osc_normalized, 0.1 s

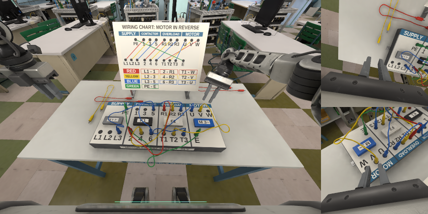R 489 -234 112, -49 37 -78, 46 88 13, 21. L 410 399 214, -1 0 -100, 0 -100 0, 21. Base. Head 0 50. Camera 117 0 496, 64 0 -77, 0 -100 0

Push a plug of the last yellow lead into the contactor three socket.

[-0.012, -0.019, 0.032, 0.066, -0.084, 0.141, 0.61, 0.000, 0.000, 0.000, 0.000, 0.000, 0.000, 0.61, 0.000, 0.000, 0.000, 0.000, 0.000]
